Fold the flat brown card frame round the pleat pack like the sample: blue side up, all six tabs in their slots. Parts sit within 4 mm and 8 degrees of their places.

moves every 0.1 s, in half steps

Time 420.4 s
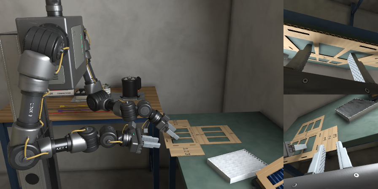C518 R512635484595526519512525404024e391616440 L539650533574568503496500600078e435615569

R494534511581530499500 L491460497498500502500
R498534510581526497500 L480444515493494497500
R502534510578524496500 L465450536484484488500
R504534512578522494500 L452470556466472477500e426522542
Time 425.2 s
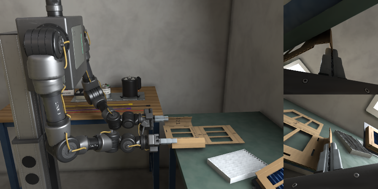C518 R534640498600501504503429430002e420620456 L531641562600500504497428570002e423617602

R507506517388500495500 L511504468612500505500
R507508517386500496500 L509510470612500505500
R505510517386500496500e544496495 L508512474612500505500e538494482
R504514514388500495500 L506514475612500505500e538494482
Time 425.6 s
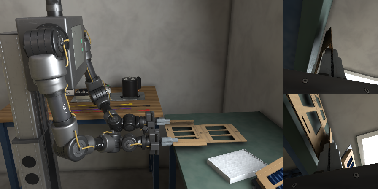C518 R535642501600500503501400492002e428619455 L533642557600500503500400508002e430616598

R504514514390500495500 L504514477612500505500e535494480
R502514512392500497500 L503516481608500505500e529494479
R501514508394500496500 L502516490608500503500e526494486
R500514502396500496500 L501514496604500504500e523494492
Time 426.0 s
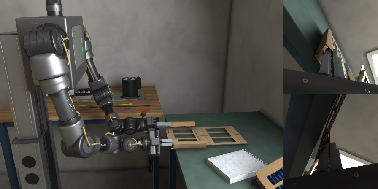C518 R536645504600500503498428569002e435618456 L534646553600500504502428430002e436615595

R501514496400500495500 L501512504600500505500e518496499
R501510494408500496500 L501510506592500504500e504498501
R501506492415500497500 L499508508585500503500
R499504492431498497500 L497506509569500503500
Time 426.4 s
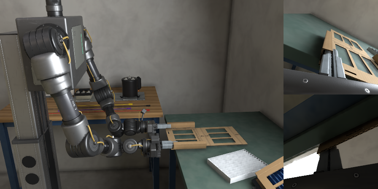C518 R536647503600500503497482598002e440617455 L534647554600500504504482402002e438615594

R499506492449500498500 L499506508551500502500
R499506494471500498500 L501506508529500502500
R501504494 L501506508514498502500
R501502496 L501504506
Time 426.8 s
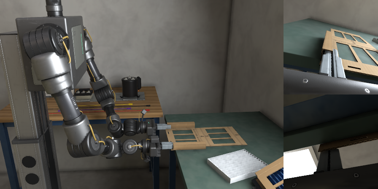C518 R536648503600500504496499600002e441617455 L534648554600500503503499400002e439614594

R502502498 L501504504
R500500500 L500504502
R501500504 L500504498
R501500506 L501504496
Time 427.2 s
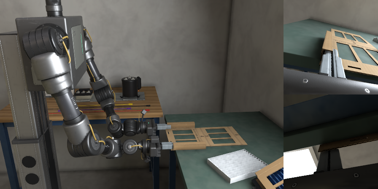C518 R536648503600500503497499600002e441617456 L534648554600500504504499400002e439614594

R500500510 L501504492
L500504490
R498500514 L500504488
R499500516 L502504486
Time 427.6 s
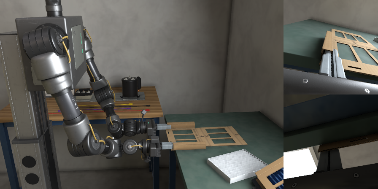C518 R536649503600500503497500600002e441617456 L534648554600499504504500400002e439614593

L501506484
R500500510500498500500 L500506488
R499502506 L499508492
R499502504 L499508496
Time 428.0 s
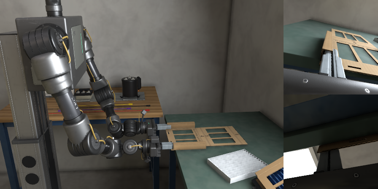C518 R536649503600499503497500600002e441617457 L534648554600499504504500400002e439615593

R498502502 L500508498
R500502502
hold
hold
R484502501 L484508499
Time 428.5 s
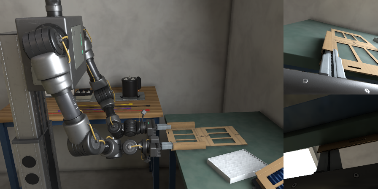C518 R536649503600499503497500600002e441617457 L534648553600499504504500400002e439614593

R469500499 L469506497
R459500498 L457504499e463510510
R460500500 L457502499e461510510
R474498500 L472500500
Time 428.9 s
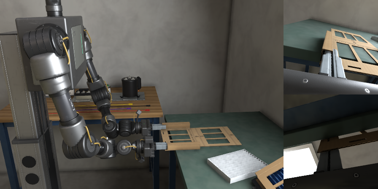C518 R528649503600500503497500600002e437618454 L526648553600500504504500400002e434616595

L490500500500500502510
L502502500500500500507
L502502500
R500500500
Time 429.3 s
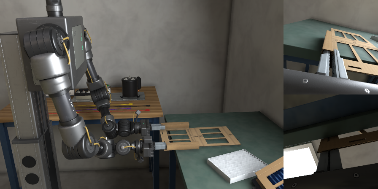C518 R528649503600500504496500600002e436618454 L526648553600500504504500400008e433616595

L496500499
L484500499e482504503
R500500500500500500510 L467500497e464508504
R500500500500500500507 L447500498e449510508
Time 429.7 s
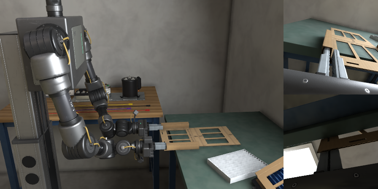C518 R528649503600500504496500600002e436618454 L523648553600500504504500400008e429617596

R496500501 L439498499494500501500e439510510
R484500499 L456500503467504499500e450504516
R467500499 L483500505439508497514
R449500498 L499500508417510499500
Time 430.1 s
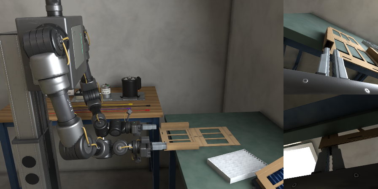C518 R523649503600500504496500600007e434618453 L514648553600500500500472404009e420618599

R439500499e448508490 L502502512409512502527
R455500497e455506495 L500502514406512505500
Re478504499 L500502514404512505517
L502500514404512507500
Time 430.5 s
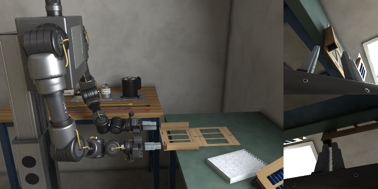C518 R516649503600500504496500600007e427619451 L514649556600500491495419442047e416617605

L502504514407512511507
R500500500 L500502510411512512500
L499500508421510512500
L499500504451506508500
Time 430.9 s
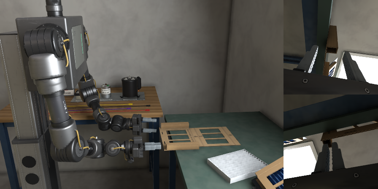C518 R516649503600500504496500600007e427620451 L515649558599501484499400491054e412616610

L500500502480502503500
hold
hold
hold
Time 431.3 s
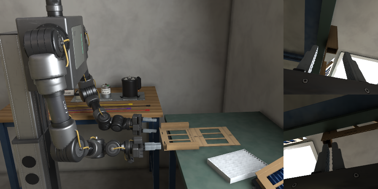C518 R516649503600500504496500600007e427620451 L515649558599501483501400500054e412616611

R498494488531494503500 L515498496
R496486474563486504505 L533498493
R494482460584482507500 L549498488
R493478455589482510508 L552500486500502500500
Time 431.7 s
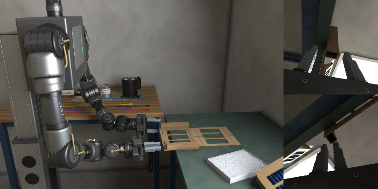C518 R515646497599500513489457590018e425619441 L522649557599500483500400500054e416616608

R492474451589482514500 L551500490
R492470447592480518505e490474398 L542500495500500500500
R491468443594480520500e493466394 L524500496
R490468435597480525505 L510500498500500500460
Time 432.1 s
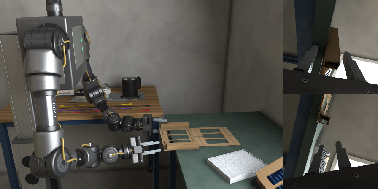C518 R514640486596500526489410543028e422614421 L529649556599500483500400500054e422617605

R489466431598480529500 L500500498500500500460
R493464430596478533505 L498496500500500500460
R501460429597478537500 L498482500500500498500e506496513
R511458429596478542505 L498464498501504496461e506492523
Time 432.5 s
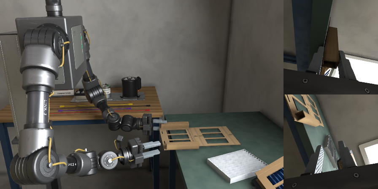C518 R512633474592501539507401485033e420603400 L529647555598499483499400500029e422616606

R524458432596478546500 L495446493501512492500e505486544
R534458434595478550505 L488434486501522492500
R545458440592478554500 L483426482498530490500
R554458445590478557504 L480424479498536488500
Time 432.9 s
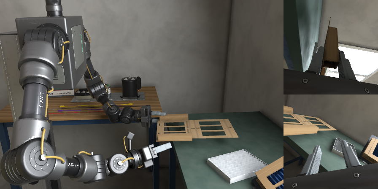C518 R520624459583500555547446430047e424590384 L526633552594494467493400500029e424612617

R557462453586480559500 L478428475496540488500
R562462454583478564505e542456469 L478432473496544490500
R560462456579478567500e543458475 L478444473496542490500
R560462456576480569504 L480458475496540490500
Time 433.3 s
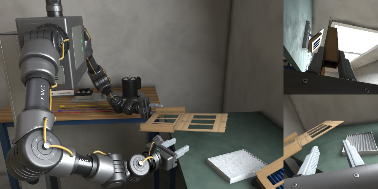C518 R533616449574500567566516427056e432581378 L521620547580487442487401505029e429604632

R557466461572480572500 L482478478497534492500
R556468469568480570500 L485494484497528494500
R558470483564480571500 L491500491
R557476499560482570500
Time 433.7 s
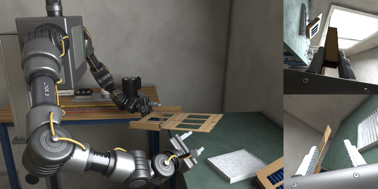C518 R544610444563500577551575458056e440578378 L519619544570483430485401509029e433600636

R546484521556482570500
R534492537549484567500
R527496542534488549500
R522498537521492529500
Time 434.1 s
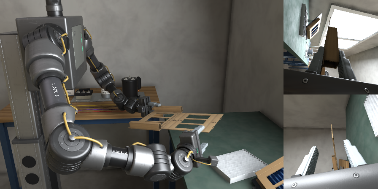C518 R551608451555500583518598488056e450581384 L519619544570483430485401509029e433600636

R512500522510496515500
hold
hold
hold
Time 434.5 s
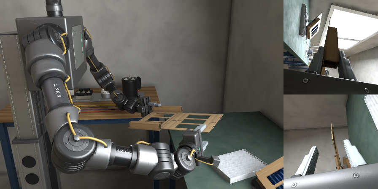C518 R552608453554500584514599491056e453582386 L519619544570483430485401509029e433600636

hold
R508500513 L500500500
R518500525500500500493
R526498534
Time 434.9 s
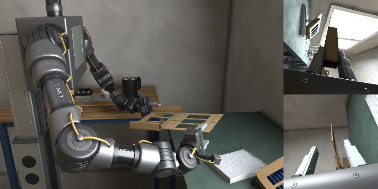C518 R555608456554500584515599491056e454583388 L519619544570483430485401509029e433601635

R528498538498500498482
R524500537
R521500531500500500492
R513500516
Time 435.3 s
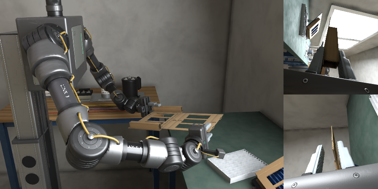C518 R559608463554500584515598490030e459584393 L519619544570483430485401509029e433601635

R505500505500500500470
hold
hold
hold
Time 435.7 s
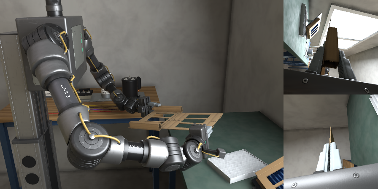C518 R560608463554500584515598490002e460584393 L519619544570483430485402509029e433601635

R503496504498500498500
R512482514492496489500 L503500504500496502500
R522468527486492478500 L507500507502492502500
R533462539481488469500 L512502512503490504500
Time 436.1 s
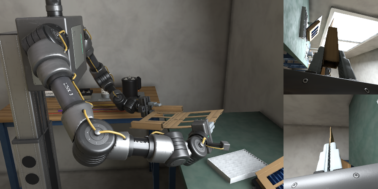C518 R562605465552500586523596486002e464582394 L519619545572484432485401508029e432601635

R538464549480486463500 L515510516503486506500
R539472557479484459500 L515522518503484506500
R538482563479482457500 L517532520503482506500
R535490569478482451500 L517544520503482508500
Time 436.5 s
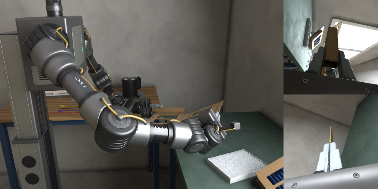C518 R571599478540500592554581477002e478576401 L523624549580487442488401505029e430603633

R528496573477482447500 L518548522504480510500
R513500573479482443500 L517554520504480510500
R501502573480482436500 L517558520504482510500
R484506567481484430500 L515558518504482510500
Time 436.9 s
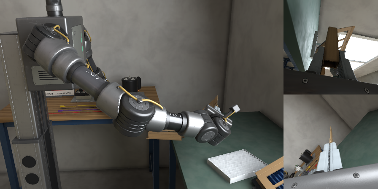C518 R573599490528501596581553476002e490571413 L526633553587492452492400502029e427608626

R467510562482486426500 L513556516504484510500
R443510551482488422500 L510552513503488508500
R424512542483490418500e481502467 L507548509501492506500
R400520532482494412500e467502446 L503542504501496506500
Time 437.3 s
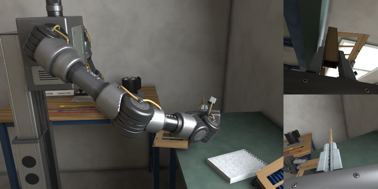C518 R561601502520500598598493480002e489571412 L529645556592498461498400500029e426611620

R387522528481496408500e462500441 L500532500501498506500
R404520519482498414500e471498454 L500518498
R433518513484498422500e484494474
R455524507485500428500e492498487
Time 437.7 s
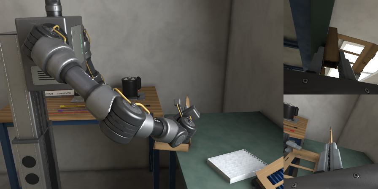C518 R543604506519500598577438485002e483571403 L529648556592500461499400500029e426612617

R462528506485500429500
R464534504485500431500
R464536504485500431500
R466540503485500429500
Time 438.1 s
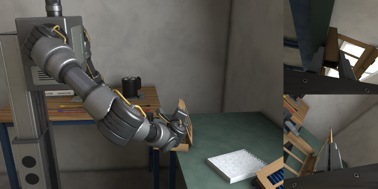C518 R536608508519500598544411491002e482571402 L529648556592500461499400500029e426612618

R470542503485500429500
R472544502485500429500
R474544502485498429500
R476542502484496422500e509506517 L500504498500498500500
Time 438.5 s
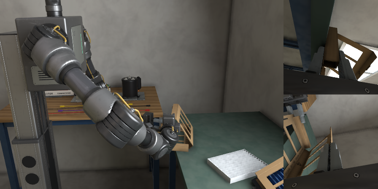C518 R528617509519500598489401502002e481574403 L529648556592499462499400500029e426612617

R480540503483494416500e514502522 L500504498500496500500
R486538502484492411500e516504526 L500504500500494502500
R490536502486490411500 L500504502500492502500
R494536501486488413500 L500504502500490502500
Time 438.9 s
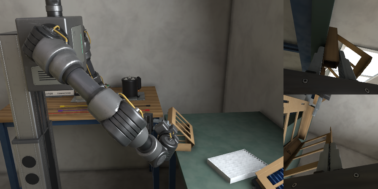C518 R524624509513500599434426508002e483575408 L528648555594499467499400500029e425613615

R496536501489486415500 L500504502500488502500
R500536500491486418500 L500504502500488502500e499506480
R500534500494486420500 L501504504500488502500
R502534500496488420500 L501504504500488502500
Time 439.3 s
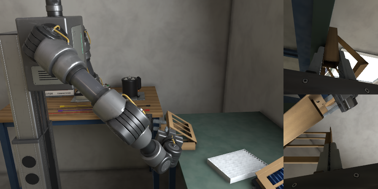C518 R524631509504500600404474504002e486578415 L528648555597498475498400500029e424615610

R502532498498488423500 L501504504501488504500
R502530498500488425500 L501504504503488504500
R500528498501490431500 L501504504503490504500
R498520500501494455500
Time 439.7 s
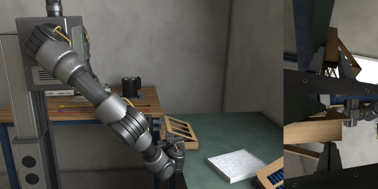C518 R525637509497500600403523497002e485585424 L528648555598498481498400500029e423616606

R498504500500498486500
R508476501498498529500
R518452501498498563500
R533436501498498589500
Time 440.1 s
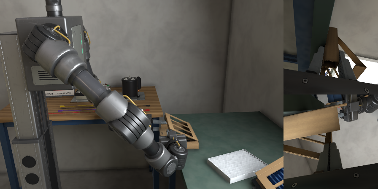C518 R527632509497500600400497497002e486582423 L528648555598499482498400500029e423616606

R543430501496500604500
R553430502497500608500
R557436501496500604500
R559448501496500592500
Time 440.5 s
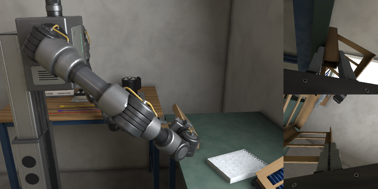C518 R538618510497500600428430498002e490574417 L528648555598499482499400500029e423616606

R553462502498500575524
R533478501499500545500
R512492500499500518500
hold
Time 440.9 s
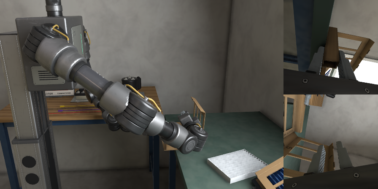C518 R543614510496500600450413499026e491572419 L529648555598499482499400499029e423616606

hold
hold
hold
R500500490
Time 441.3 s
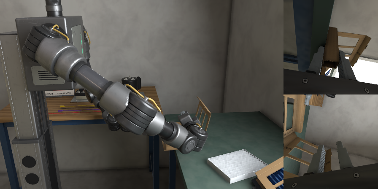C518 R543614510496501600450413499026e492572419 L529648555598499482499400499029e423616606

R502500473
R502500449
R502502437
R503500453
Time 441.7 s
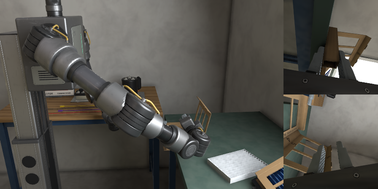C518 R543615499497501600450414499026e490572414 L529648555598499482499400499029e423616606

hold
hold
hold
hold
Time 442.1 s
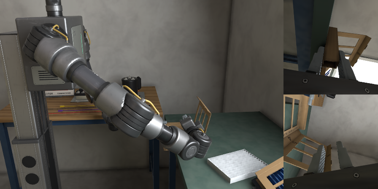C518 R544614499497501600450414499026e489571413 L529648555598499482499400499029e423616606

R518502483501518508500
R535504464501536516500
R548508444503552522500e457508444
R556508432503562522500e453510443
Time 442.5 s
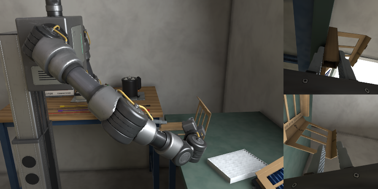C518 R551615491523500597461408510026e484573406 L529648555598499482499400499029e423616606

R563512423502570524500e451506443
R570514414498574529495
R571522408493578535500
R570530402492578542487
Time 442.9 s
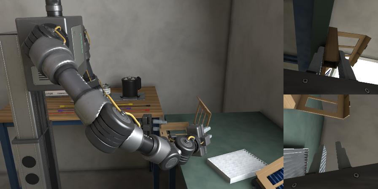C518 R565619473567513573491404525015e475573396 L529648555598499482499400499029e423616606

R567536400493578546500
R566540403497576545495
R563544409501576544500
R558550420503570544494
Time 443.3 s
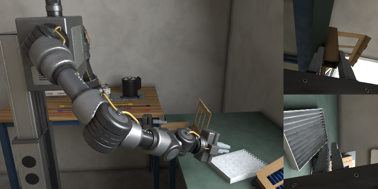C518 R577627453587538531534408519000e474571393 L529648555598499482499400499029e423616606

R552556447501552542500e543496540
R546560472500530536500e548494549
R540556496498514525500
R529548506498504514500
